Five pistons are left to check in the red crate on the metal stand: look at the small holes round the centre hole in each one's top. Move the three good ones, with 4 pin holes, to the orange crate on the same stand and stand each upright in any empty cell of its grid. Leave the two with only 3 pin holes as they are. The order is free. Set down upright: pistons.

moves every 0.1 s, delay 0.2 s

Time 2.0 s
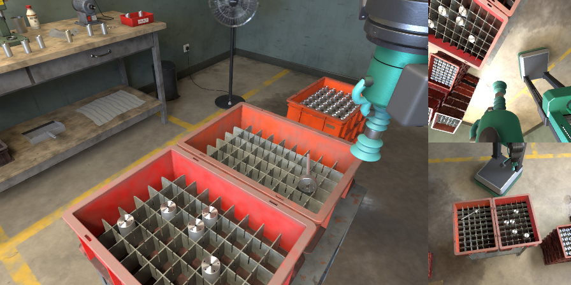C537 R534539298500600500600500509040e551501282

hold
R498504501
R495509503
R488520506
R482531510
R477540513
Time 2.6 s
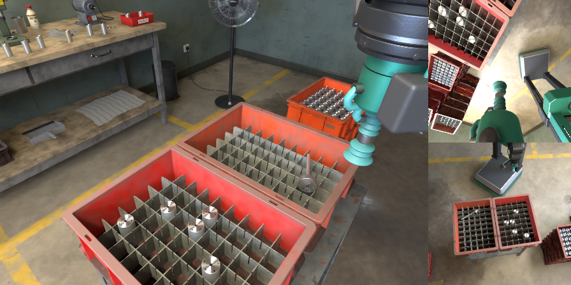C537 R533542298500600500600500509040e551503283

R474545515
R472547515
R473547515
R473548515
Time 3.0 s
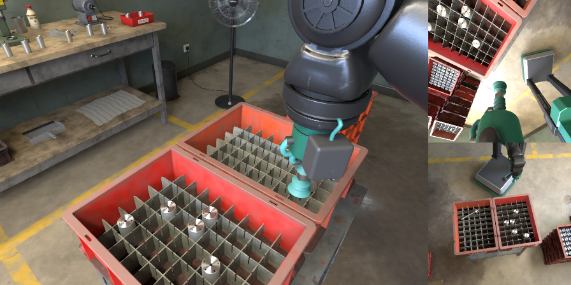C537 R523559304500600500600500509040e542517288

R473547515
R473548514
R475548513
R476548513
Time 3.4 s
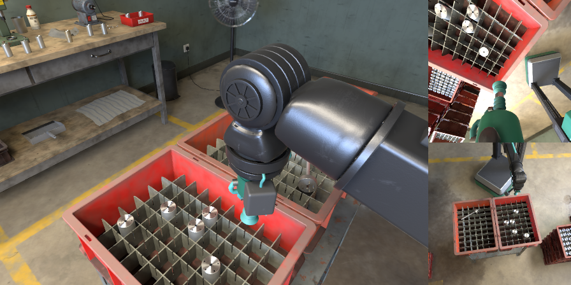C537 R511579310500600500600500509040e531534294

R478548512
R484541509
R490532506
R495521503
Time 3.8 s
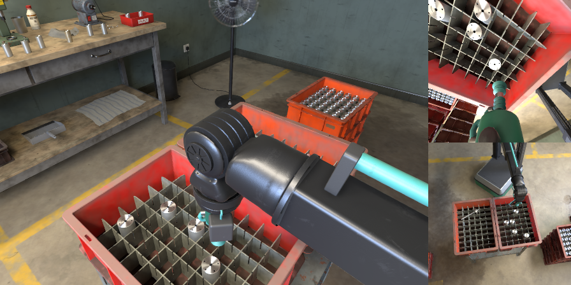C537 R501600315500600500600500509040e521552299

R498512501
R500506500
hold
hold
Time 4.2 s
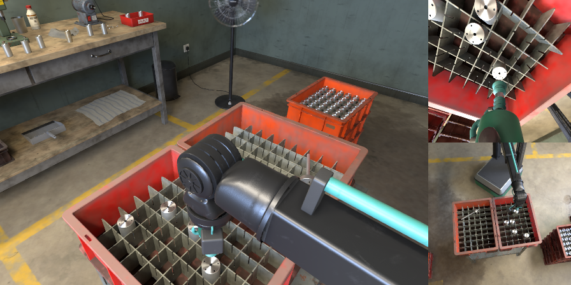C537 R499608317500600500600500509040e519562301

R500501500500500500460
R500505500
R500511500
R500518500
R500524500
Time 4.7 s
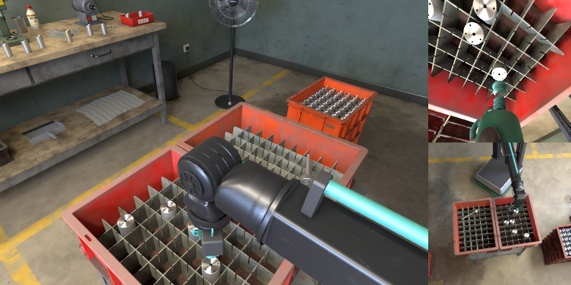C537 R499609317500600500600500509040e519563301

R500522500
R500515500
R500508500
R500505500
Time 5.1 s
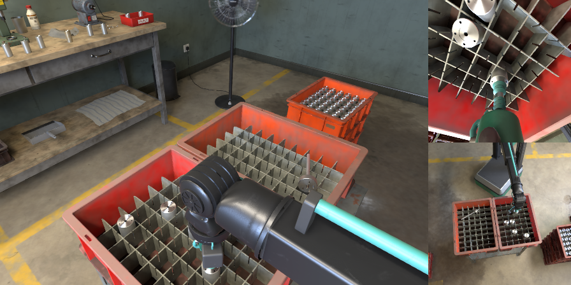C537 R499618317500600500600500509000e519571301

R500506500
R500505500
R500502500
R500497500
R501485500
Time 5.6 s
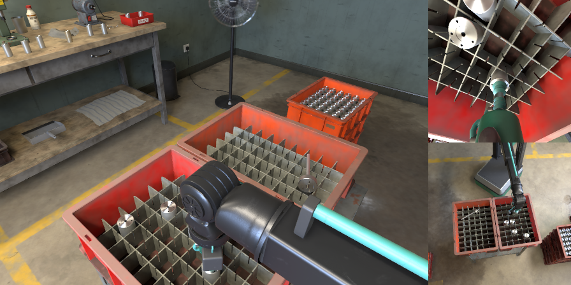C537 R499619317500600500600500509000e518572301

R501472500
R501463500
R500461500
R500468500
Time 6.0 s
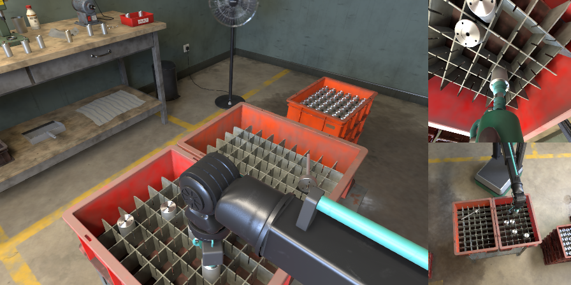C537 R499614317500600500600500509000e519567301

R500477500
R500489500
hold
hold
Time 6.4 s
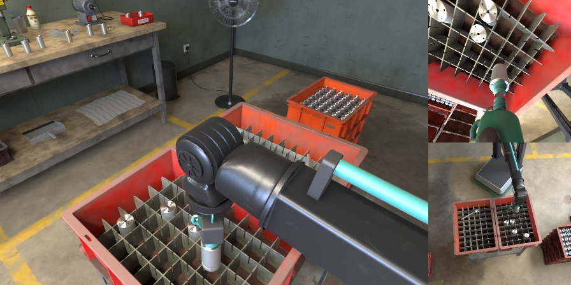C537 R499601317500600500600500509000e519555301

hold
R501493501
R503485504
R509477514
R516474525
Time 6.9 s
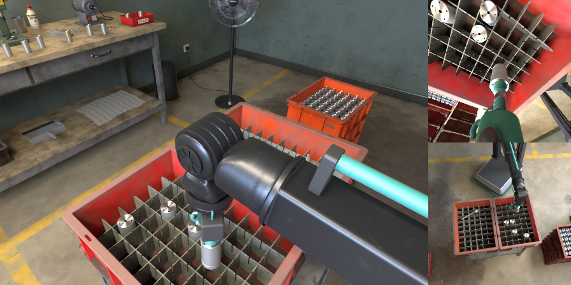C537 R499599317500600500600500509000e519554301

R523477536
R528483542
R530490545
R531493547
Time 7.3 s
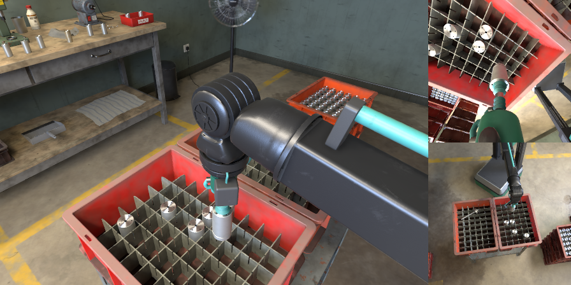C537 R505589326500600500600500509000e524545310

R532496548
R531499547
R530502546
R531504546
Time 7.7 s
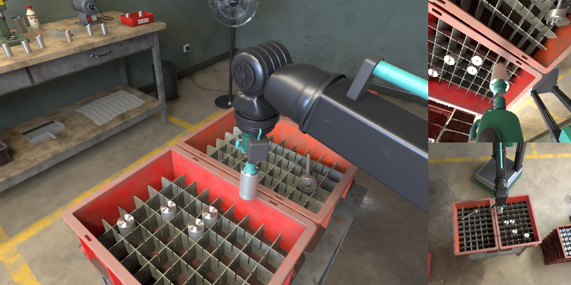C537 R519586346500600500600500509000e535542328

R530508546
R529513545
R527521540
R522528533
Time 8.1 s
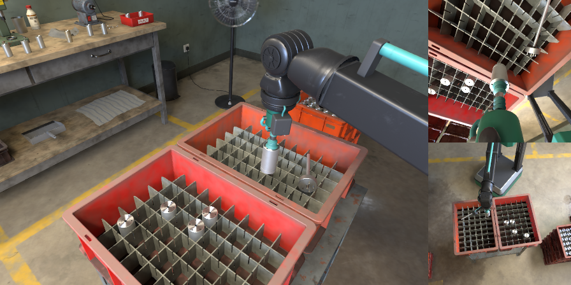C537 R532588366500600500600500509000e546544346

R514528521
R507525510
R502516502
R500508500
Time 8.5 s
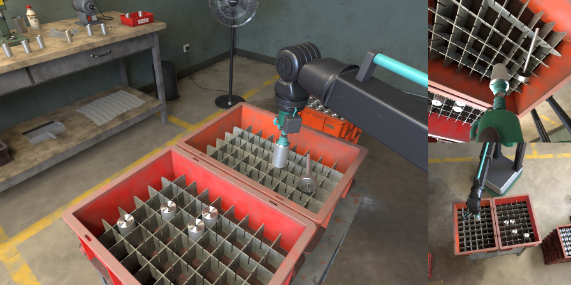C537 R541599380500600500600500509000e554553359

R500504500
hold
hold
hold
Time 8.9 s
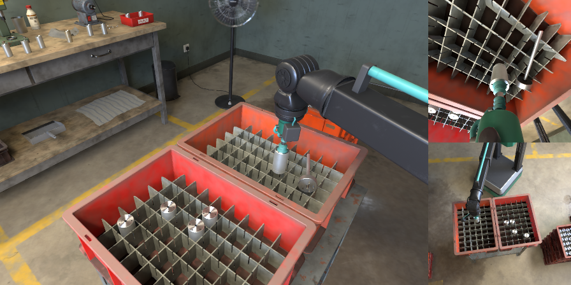C537 R541604381500600500600500509000e555558360

R499502500
R499505500
R499509500
R500512500
